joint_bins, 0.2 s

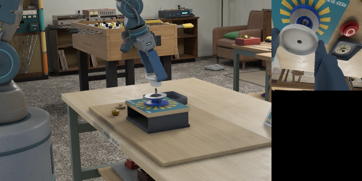R joints 0 14 123 11 24 -8, 535 23 177, 33 8 -94, 0 100 9, 71. Torso joints 145. Camera -70 -1352 460, 36 91 -22, 93 -37 -4

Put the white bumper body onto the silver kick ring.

128 128 129 128 127 128 174 128
